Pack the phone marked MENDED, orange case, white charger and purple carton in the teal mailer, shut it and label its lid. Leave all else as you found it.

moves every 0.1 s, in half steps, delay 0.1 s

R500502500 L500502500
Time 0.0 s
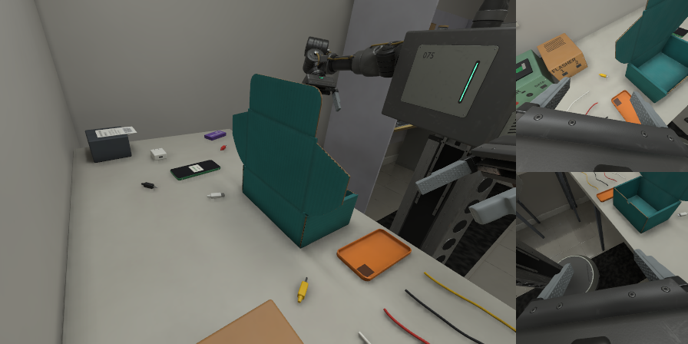C528 R562545460512563424403491477110e575515570 L564542314418558497517529594110e665506272

B501500505
B504500517
B509500533
L500504497 B513501547
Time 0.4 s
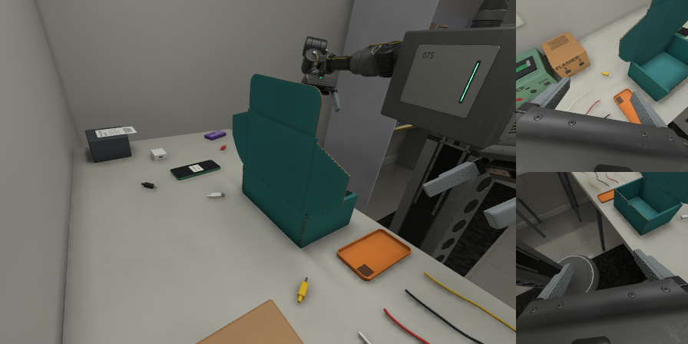C528 R560545456515563424404491474110e571515568 L567542310418557494514529595110e667506272

R498502494 L501504494 B516501559
R499502496 L502504496 B517501565
B518501568
B518501567
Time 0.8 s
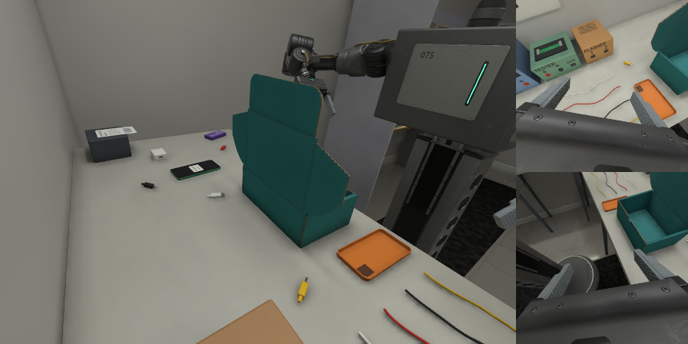C528 R551545434528563428410491457110e544516548 L585542292421558480497529596110e689506273

B516501562
B513501551
B510501538
L500500503 B506500521
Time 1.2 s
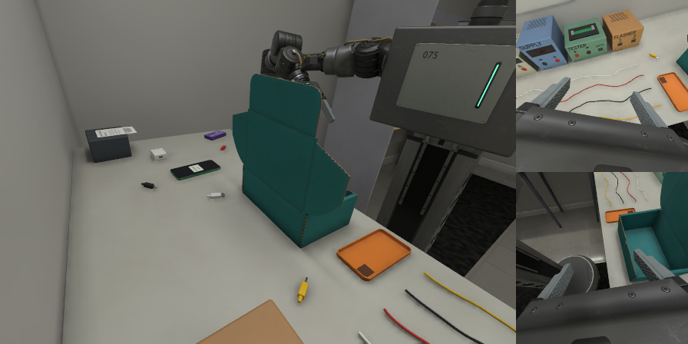C528 R547545412541563434419492442110e518516521 L605542278426558466480529594110e713506278

R501502504
R499502506 L497500503
hold
hold
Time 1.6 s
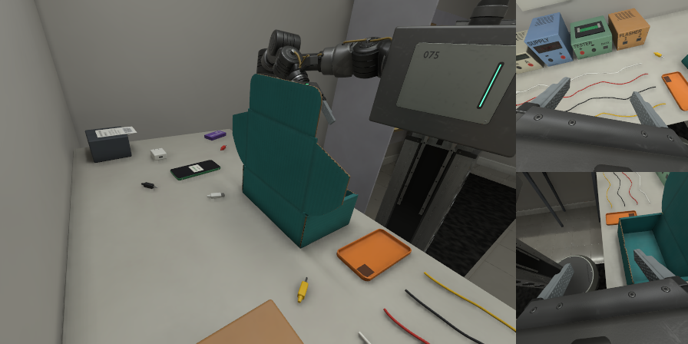C528 R546545410542563435420491440110e513515515 L607542277426558464478529593110e716506280

hold
hold
hold
R466512502504516502490 L476522509505498496496
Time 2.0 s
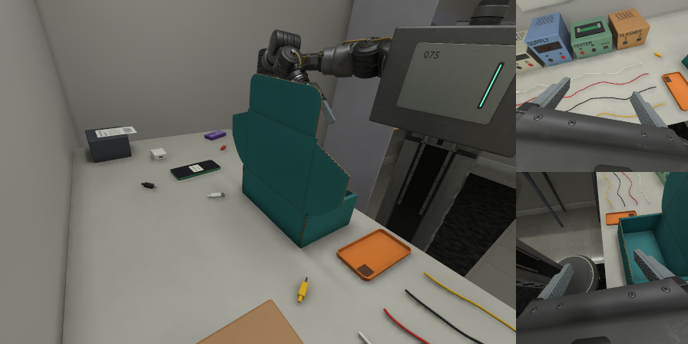C528 R546545410542563435420491440110e513515516 L607542277426558464478529593110e716506280

R430524502507536502500 L450546517511496494500
R397536503510552502500 L425564527514492492500
R379542505513560503500 L413572539517490489500
R371542509515564503500 L413572555518488488500e335506474
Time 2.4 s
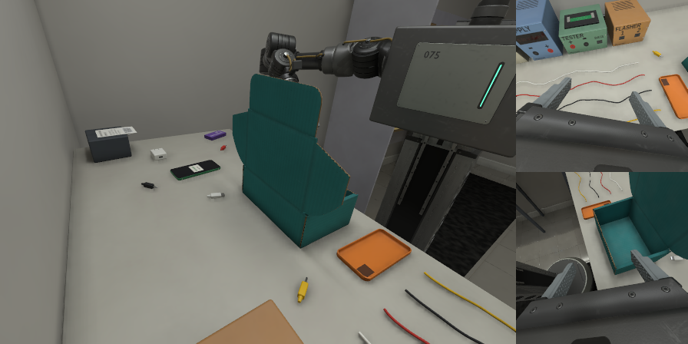C528 R530550410522568430407493464100e516514519 L595552281430564467475522594106e701510274

R371542509516566500500 L417568567517488486500e328470487
R369542510514568499500 L426560580517486486500e319440505
R372542513515568496500 L435552591517484486500e314420524
R373544515513568494500e478518456 L446544602517484486500e312404551
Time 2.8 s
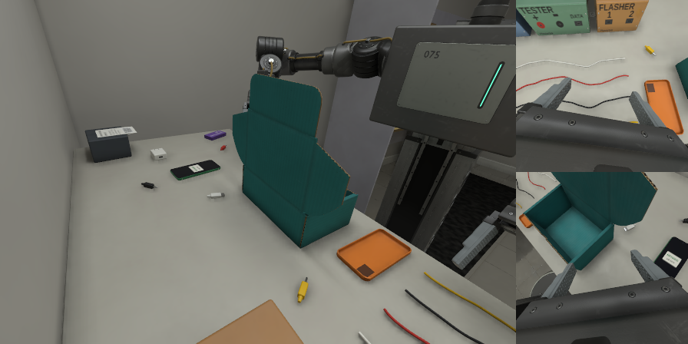C528 R503558412490575435401496510100e515516518 L579565296440574470468512594106e665506271

R373544515513568494500e473526447 L455534610517482489500e317392578
R376544515512566493500 L469528615516482487500e328400602
R380536514511566491500e470506437 L475514615514482489500e350408616
R393536514510560490500e472496440 L486512604514484492500e385438609
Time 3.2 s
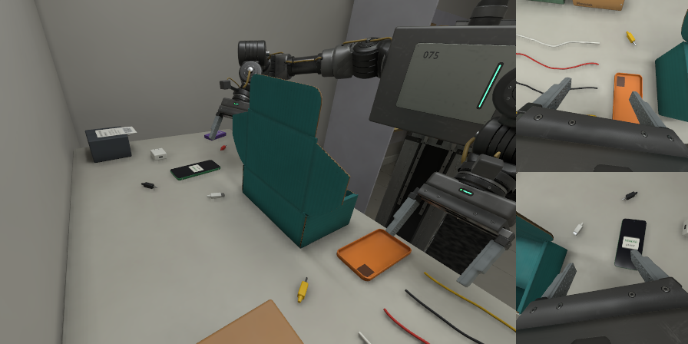C528 R477567415468582452416499555100e510520508 L569571319450582472457505590106e627486287

R409528512507550492500e476488448 L492508586511486494500
R441520506505536496500e483492460 L495508558509492495500
R466512502503522497500 L496504534506496498500
R487506500
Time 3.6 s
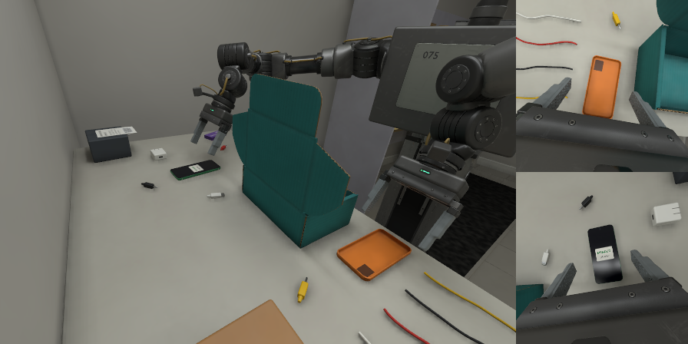C528 R460573417460586468438500578100e505519498 L567573335455585474450500587106e608478305

hold
hold
hold
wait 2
R499502498 L500504500
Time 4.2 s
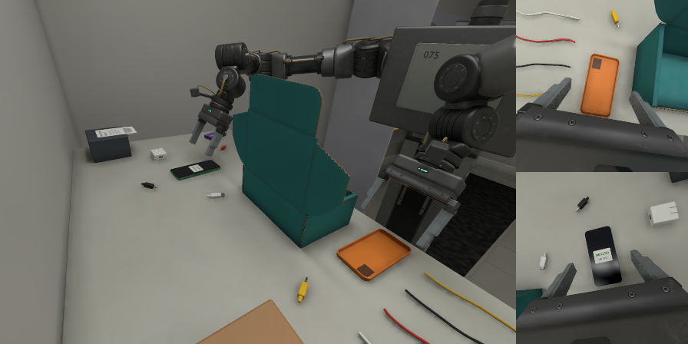C528 R459573417459586469439500580100e505519496 L567573336455586474450500586106e607478306

hold
hold
hold
R494530492 L493530495
R486556486 L487556493500498500500
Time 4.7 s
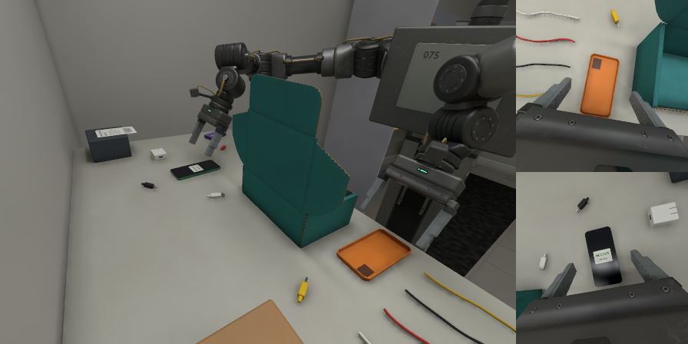C528 R459573417459586469439500580100e505519496 L567573336455586474450500586106e607478306

R482570484 L482568491
R483564485 L482562491
R490548490 L489548493500500500500
R495528494 L496530495
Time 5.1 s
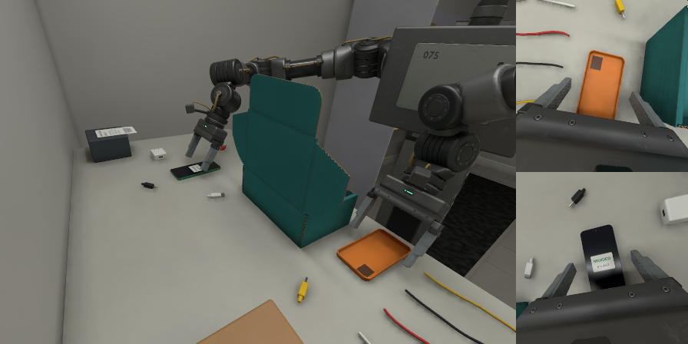C528 R456585414460586469439500579100e505525493 L564585334456586474449500586106e605490304

R497514497 L499516498500500500500
hold
hold
hold
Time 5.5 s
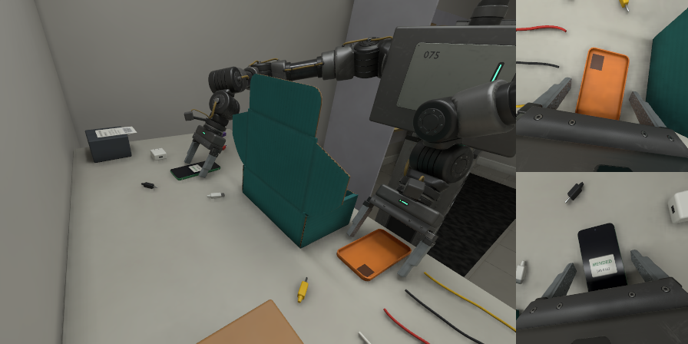C528 R455589413459586469439500580100e505527492 L563589334456586474449500586106e605494304

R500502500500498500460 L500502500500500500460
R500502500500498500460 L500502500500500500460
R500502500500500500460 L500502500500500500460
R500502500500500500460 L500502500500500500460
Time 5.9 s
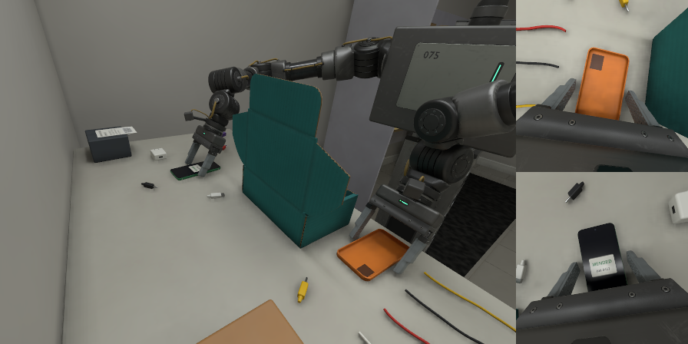C528 R455589413459586468439500579079e505527492 L563589334456586474449500586084e605494303

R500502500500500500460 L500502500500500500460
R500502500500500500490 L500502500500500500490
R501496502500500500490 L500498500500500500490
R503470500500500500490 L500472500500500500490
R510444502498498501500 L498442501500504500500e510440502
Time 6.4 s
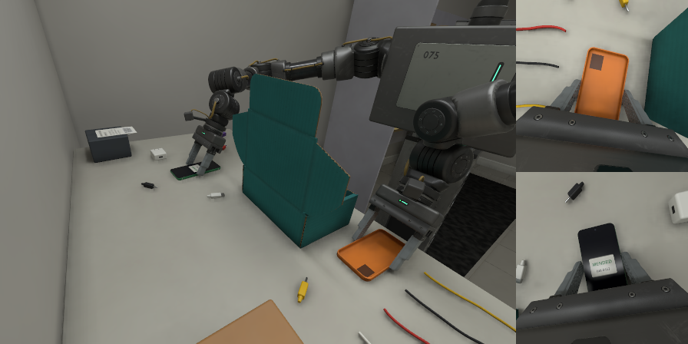C528 R455589413460586469439500579069e505527492 L563589334456586474449500586075e605493304

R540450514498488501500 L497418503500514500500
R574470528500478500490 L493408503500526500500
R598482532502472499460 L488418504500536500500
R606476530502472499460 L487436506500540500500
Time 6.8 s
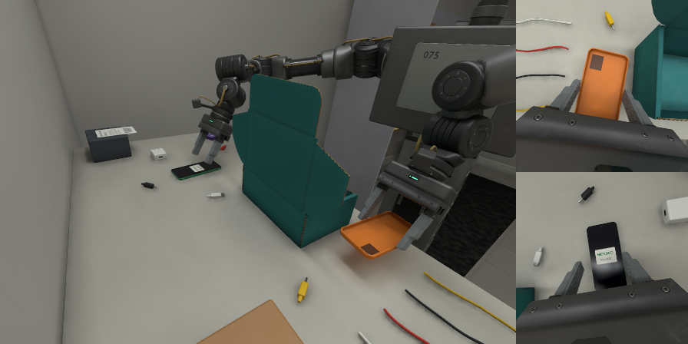C528 R463579416461585465433500574070e506522499 L562573334453586478458500591076e611480301

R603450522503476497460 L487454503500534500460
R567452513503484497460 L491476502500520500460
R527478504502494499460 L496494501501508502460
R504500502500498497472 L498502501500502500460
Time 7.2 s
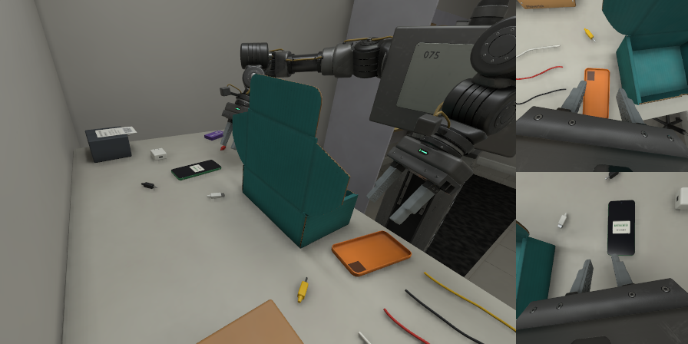C528 R482570421468586460422499562028e509517508 L560562335450586489480501598048e620475295

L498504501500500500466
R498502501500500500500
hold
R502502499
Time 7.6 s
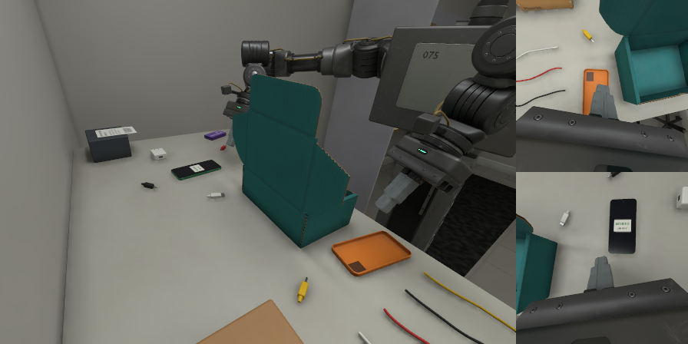C528 R482570421469586460421500561000e509516508 L560562335450586490481500598000e620475294

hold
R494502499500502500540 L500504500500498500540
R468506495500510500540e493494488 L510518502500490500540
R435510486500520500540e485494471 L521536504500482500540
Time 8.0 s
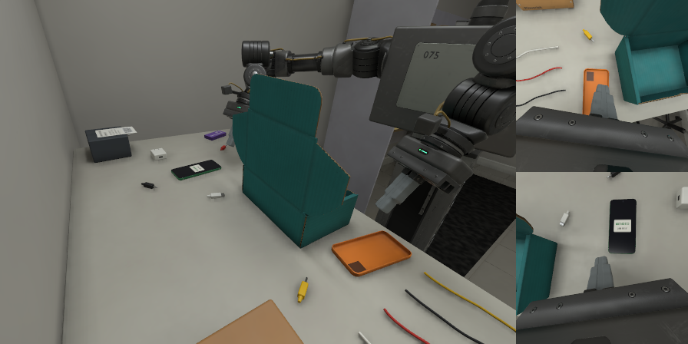C528 R482570421468586460421499562000e509516508 L560562335450586489480500598000e620475294

R410512480498526501540 L525546503500478500540
R403512478498528501540 L524546504500478500540
R426510485500522500540 L517532505500484500540
R458506493500514500540 L513520503500490500540
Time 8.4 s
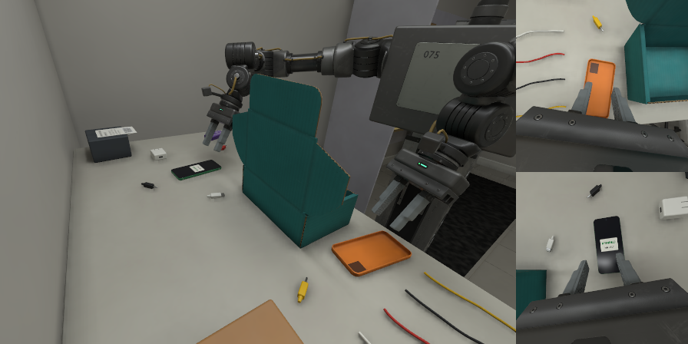C528 R465572418462586466433500574057e506517500 L564570336451586483466500594043e613479299

R483502498498506501528 L508510501500496500540
L504504499500498500534
R500502500
hold
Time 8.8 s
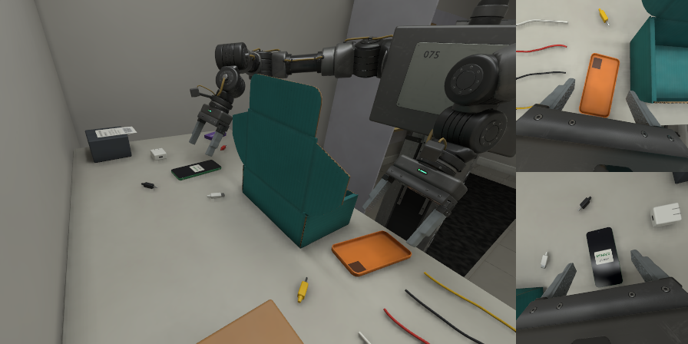C528 R460573417460586468438501578100e505518497 L566573336452586480462500592101e611480300

R499506498 L498504501
R493526495 L493526498
R488552489501502502500 L487554493500502500500
R483568485 L484566490
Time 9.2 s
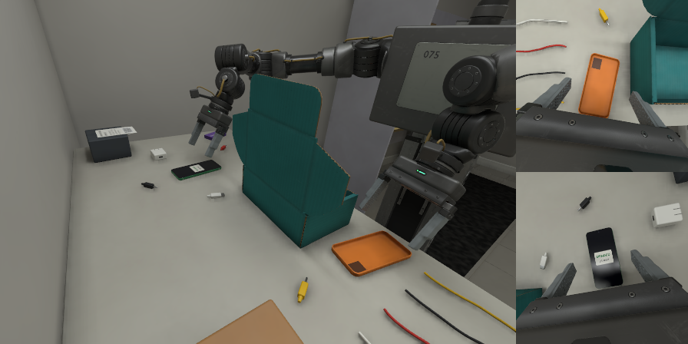C528 R459575416460586467438500578100e505519496 L565575336452586480462500592106e611482300

R483566485 L482564491500502500500
R488550492 L488550494
R495532497 L493534498
R499514498 L499516498
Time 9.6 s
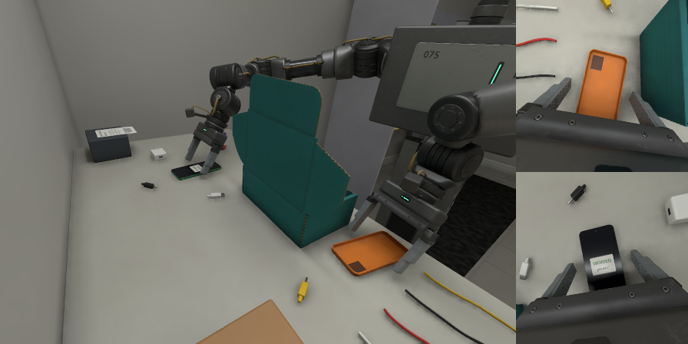C528 R456587414459586469438500579100e505525493 L562587334453586481463500593106e610495298

R500506500
hold
hold
R500504500500500500460 L500502500500500500460
